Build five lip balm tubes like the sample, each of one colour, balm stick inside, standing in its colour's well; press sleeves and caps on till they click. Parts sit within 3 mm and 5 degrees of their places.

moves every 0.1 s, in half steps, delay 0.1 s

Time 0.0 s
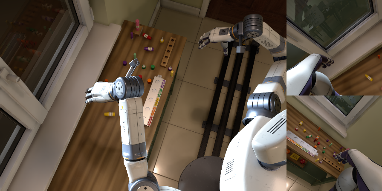C567 R580767422500600500406500534096t515488623i521606624m504606625r487607622l472604602e664773415 L467743353500600500594500467096t515512623i521394624m504394625r487393622l472396602e501731270

hold
B500495500
B500484500
B500468500
B500454500
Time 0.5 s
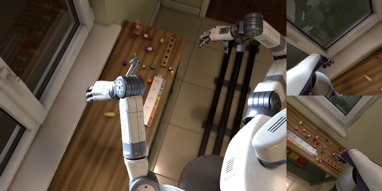C567 R581766426500600501406500534096t515488623i521606624m504606625r487607622l472604602e666773421 L468743357500600501594500467096t515512623i521394624m504394625r487393622l472396602e503731276

B500444500
B500441500
B500443500
B500452500
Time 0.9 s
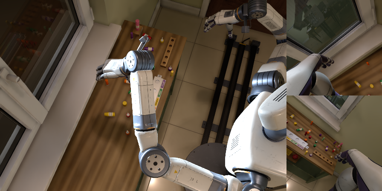C567 R589767448500600500406500534096t515488623i521606624m504606625r487607622l472604602e672773438 L476743379500600500594500467096t515512623i521394624m504394625r487393622l472396602e509731293

B500464500
B500480500
hold
hold
